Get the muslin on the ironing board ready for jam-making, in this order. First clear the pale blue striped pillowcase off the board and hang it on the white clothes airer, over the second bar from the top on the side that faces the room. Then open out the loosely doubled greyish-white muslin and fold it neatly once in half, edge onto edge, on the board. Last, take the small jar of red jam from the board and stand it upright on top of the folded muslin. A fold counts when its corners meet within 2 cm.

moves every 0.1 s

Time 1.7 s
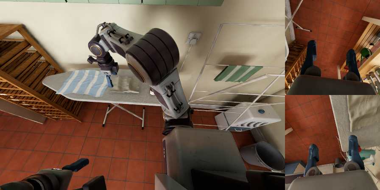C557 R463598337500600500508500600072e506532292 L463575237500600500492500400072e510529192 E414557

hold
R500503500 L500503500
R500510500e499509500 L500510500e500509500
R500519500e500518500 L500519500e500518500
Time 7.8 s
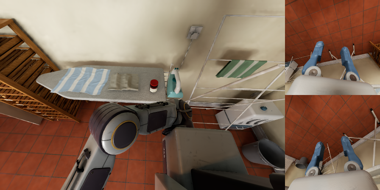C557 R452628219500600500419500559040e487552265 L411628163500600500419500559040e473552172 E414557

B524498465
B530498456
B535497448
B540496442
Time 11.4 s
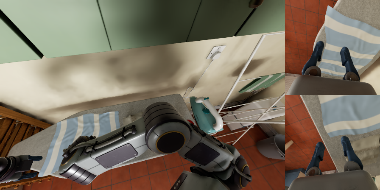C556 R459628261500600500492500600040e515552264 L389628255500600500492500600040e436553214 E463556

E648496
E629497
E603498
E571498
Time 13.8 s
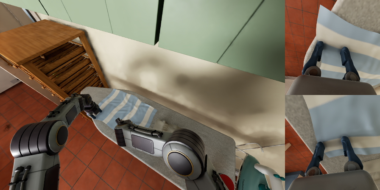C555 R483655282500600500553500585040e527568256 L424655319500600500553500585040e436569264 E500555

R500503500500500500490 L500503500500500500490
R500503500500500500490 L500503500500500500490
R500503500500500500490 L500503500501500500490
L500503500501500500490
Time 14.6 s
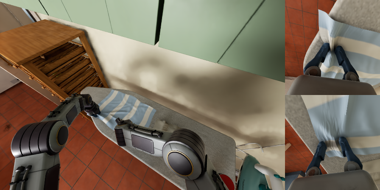C555 R482655282500600500553500585030e527568256 L424656319500600500553500585009e436569264 E500555

R501503499500500500490 L501502499500500499493
R501503499500500500490
R501502500500500499490 L500501500500500500495
R501502500500501499492
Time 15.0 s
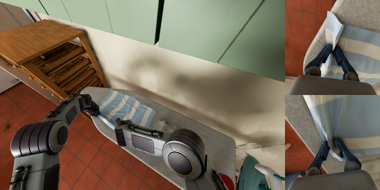C555 R482656282500600500552500585010e527568256 L424656319500600500553500585002e436569264 E500555

R501502500500501499494
R501501499500500500500
hold
hold
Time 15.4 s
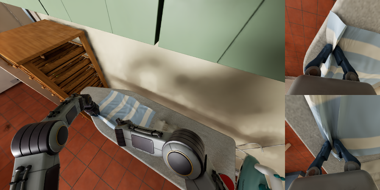C555 R483656282500600500553500585003e527568256 L424656319500600500553500585002e436569264 E500555

hold
R500501500
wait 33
Le495499499
Le491498497
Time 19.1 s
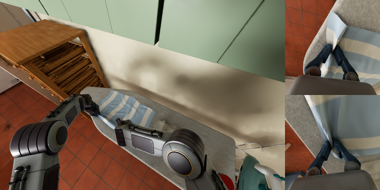C555 R483656282500600500553500585003e527568256 L424656319500600500553500585002e436569264 E500555

R500498500 L500499500
R500482500 L500482500
R500462500 L500462500
R500446501 L500445500501500500500
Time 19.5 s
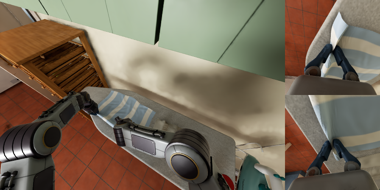C555 R483648282500600500553500585003e527565255 L424648319500600500553500585002e434565263 E500555

R501440501501500500500 L501440499e499466482
R506440502504498499500 L504440497503498499500
R511442504508496497500 L508441495507496498500
R518445507513494496500e513465477 L514444491513493496500
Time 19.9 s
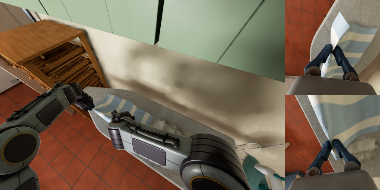C555 R485628283501600506550494586003e531553249 L425628318501600506550494586002e434553255 E500555

R525447510518491494500e516465474 L519447488518491495500
R532450514524488493500 L525450484523489493500
R538452517528486491500 L528453481527487492500
R537459517527487492500 L528459482527487491500
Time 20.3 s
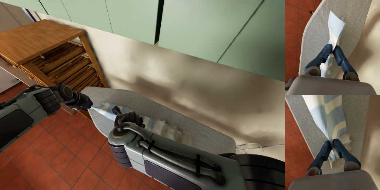C555 R496611288506594534537467587003e538540240 L433611313506594534537467587002e431537238 E500555

R532466514524488492500 L525466484524488492500
R528471513522490493500 L522473487521490493500e481488460
R528471513522489493500e522484480 L522473486521490493500e450507469
R534465515526488493500e534487486 L525466483526487493500e431524476
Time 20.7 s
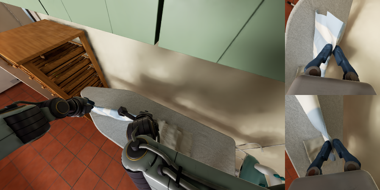C555 R506601293507581558522442578003e545533231 L441602308508581558522442578001e424532223 E500555

R540459517531485491500e546492493 L528457479531485492500e438528483
R544454518534484490500e555497498 L529451477534483492500e465519489
R539459517531486491500e552502502 L526456480531485492500e490505495
R526473511521491494500e535504502 L518471487521491494500e502498498
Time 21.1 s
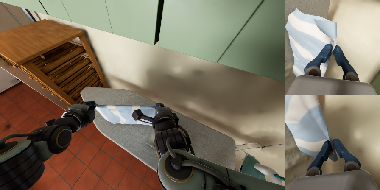C555 R520587298501555584503416555003e562531229 L451587300502555584503416555001e408539218 E500555

R512487505 Le504497500
hold
hold
L500500500
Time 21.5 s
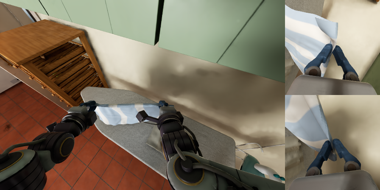C555 R521585299501550587501413550003e566532230 L452585299501550587501413550001e409538218 E500555

hold
hold
hold
hold
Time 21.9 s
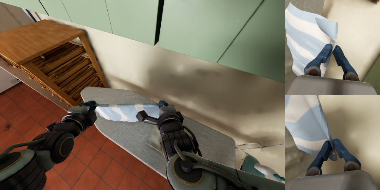C555 R521585299501550587501413550003e566532230 L452585299501550586501414550001e409538218 E500555

hold
hold
hold
hold
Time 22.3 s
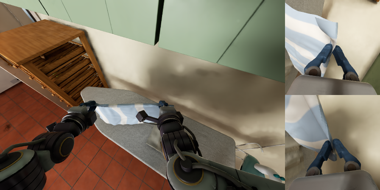C555 R521585299501550587501413550003e566532230 L452585299501550586501414550001e409538218 E500555

hold
hold
hold
hold
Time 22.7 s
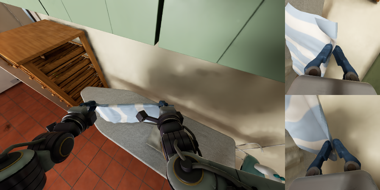C555 R521585299501550587501413550003e566532230 L452585299501550586501414550001e409538218 E500555

hold
hold
hold
hold
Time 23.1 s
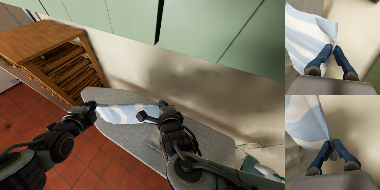C555 R521585299501550587501413550003e566532230 L452585299501550586501414550001e409538218 E500555

hold
hold
hold
hold
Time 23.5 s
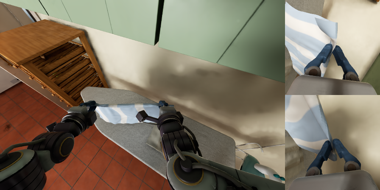C555 R521585299501550587501413550003e566532230 L452585299501550586501414550001e409538218 E500555

hold
hold
hold
hold
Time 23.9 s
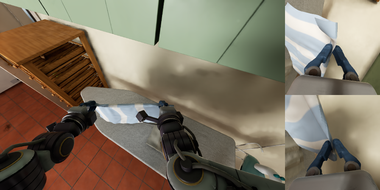C555 R521585299501550587501413550003e566532230 L452585299501550586501414550001e409538218 E500555

hold
hold
hold
hold
hold
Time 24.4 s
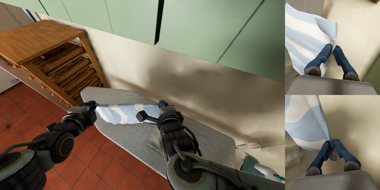C555 R521585299501550587501413550003e566532230 L452585299501550586501414550001e409538218 E500555

hold
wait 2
B496500500
B488499498
B479497497
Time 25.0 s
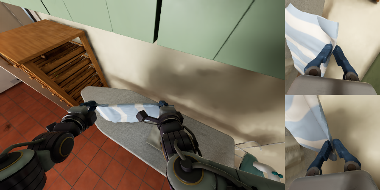C555 R521585299501550587501413550003e566532231 L452585299501550586501414550001e409538219 E500555

B470496496
B462495495
B455495494
B449494493
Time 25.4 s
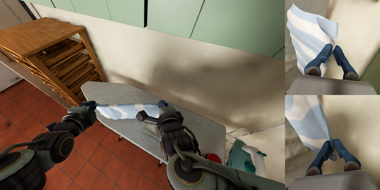C555 R521585299501550587501413550003e566532233 L452585299501550586501414550001e408538220 E500555

B443493492
B438493491
B435493491
R500500500 B433492491
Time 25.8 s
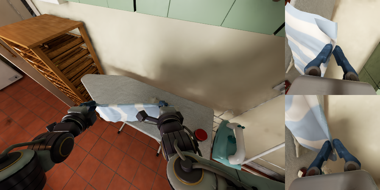C555 R521585299501550587501413550003e565532233 L452585299501550586501414550001e408538221 E500555

B431492490
B431492490
B432492491
B435492491
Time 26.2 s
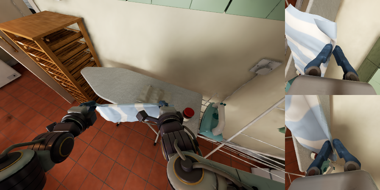C555 R521585299501550587501413550003e565532233 L452585299501550586501414550001e408538221 E500555

B439493491
B443493492
B448494493
B455495494
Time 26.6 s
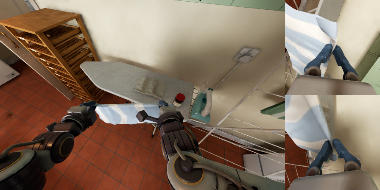C555 R521585299501550587501413550003e566532232 L452585299501550586501414550001e408538220 E500555

B462495495
B470496496
B479497497
B488499498
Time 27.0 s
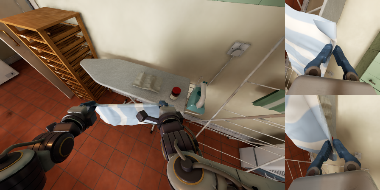C555 R521585299501550587501413550003e566532230 L452585299501550586501414550001e409538219 E500555

B496499499
B499496500
B498491499
B495486499
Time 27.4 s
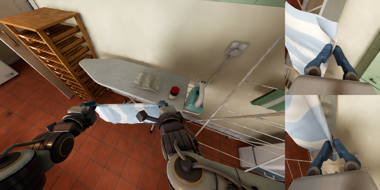C555 R521585299501550587501413550003e565532230 L452585299501550586501414550001e408538218 E500555

B493480498
B492474498
B491469498
B489465497
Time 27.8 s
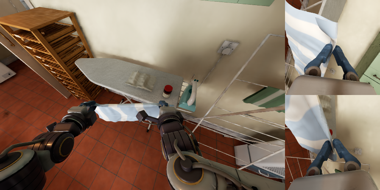C555 R521585299501550587501413550003e564532230 L452585299501550586501414550001e407538218 E500555

B487460497
B486455496
B485451496
B484447496
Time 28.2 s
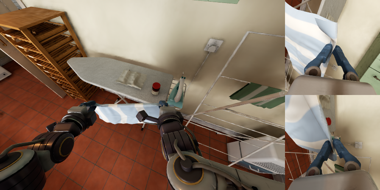C555 R521585299501550587501413550003e563532231 L452585299501550586501414550001e406538219 E500555

B482444496
B481441495
B481438495
B480435495
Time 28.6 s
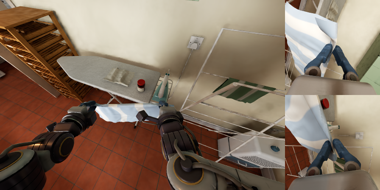C555 R521585299501550587501413550003e562532231 L452585299501550586501414550001e405538219 E500555

B480433495
B479432494
B478431494
B478430494
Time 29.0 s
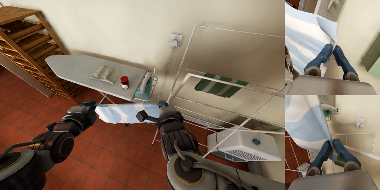C555 R521585299501550587501413550003e562532231 L452585299501550586501414550001e405538219 E500555

B478429495
B479430495
B479431495
B479432494
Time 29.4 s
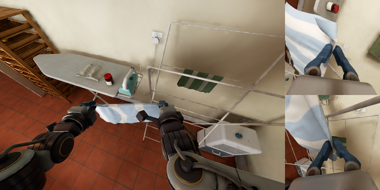C555 R521585299501550587501413550003e562532231 L452585299501550586501414550001e405538219 E500555

B479433494
B480434495
B480437495
B481440495
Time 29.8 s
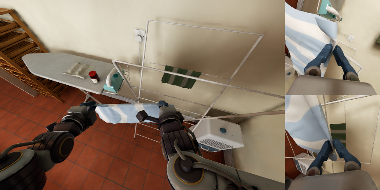C555 R521585299501550587501413550003e563532231 L452585299501550586501414550001e405538219 E500555

B482443496
B484447496
B485451496
B486455496
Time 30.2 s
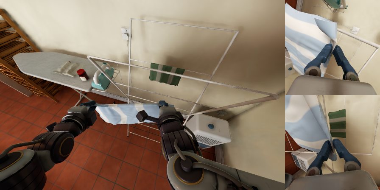C555 R521585299501550587501413550003e563532230 L452585299501550586501414550001e406538219 E500555

B488459497
B489464497
B490469497
B492474498
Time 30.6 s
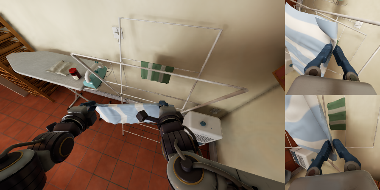C555 R521585299501550587501413550003e564532230 L452585299501550586501414550001e407538218 E500555

B494479499
B495484499
B497490499
B499495499
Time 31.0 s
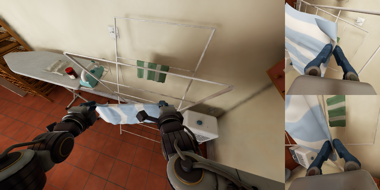C555 R521585299501550587501413550003e566532230 L452585299501550586500414550001e408538218 E500555

hold
hold
hold
hold
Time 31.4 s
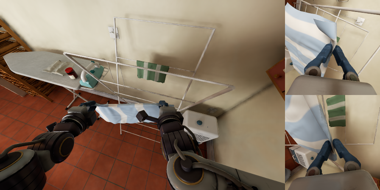C555 R521585299501550587501413550003e566532230 L452585299501550586501414550001e409538218 E500555

hold
hold
hold
hold
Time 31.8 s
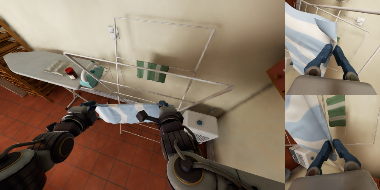C555 R521585299501550587501413550003e566532230 L452585299501550586501414550001e409538218 E500555

hold
hold
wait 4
R506505511503504500500 L507505519503504500500e496511522
R512511521506507499500 L514511539506507499500e492522542
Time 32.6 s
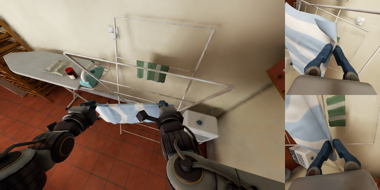C555 R522585300502549587501413549003e566532230 L453585301502550587501413550001e408539220 E500555

R516515530509510499500 L519515554509510498500e494528551
R517517531509511498500 L520517558510511498500e497528547
R517517531509511498500 L521517558511511498500e504524541
R518517531509511498500 L521516558511511499500
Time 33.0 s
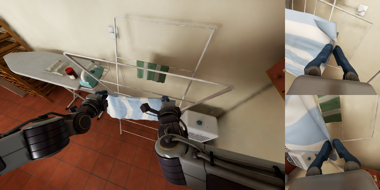C555 R527591310513541590505409540003e559535237 L460591319514541590505409541001e408548236 E500555

R518517532509511499500 L520516558510511499500
R517516534508510499500 L520516558509510499500
R517515538506508499500 L519515559506509499500
R518514543503506500500 L520514559504507500500
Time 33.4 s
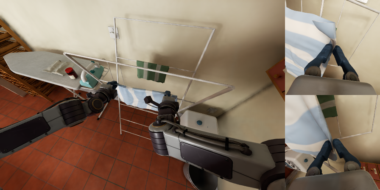C555 R534596321525532591508405531003e552541245 L467597339524533591508406532001e414555249 E500555

R518514549498504501500 L519513559499505501500
R518514552495502502500 L519513557496503502500e543525534
R516516550491501503500 L517515552492501503500
R514519544488500504500 L514520545488500503500
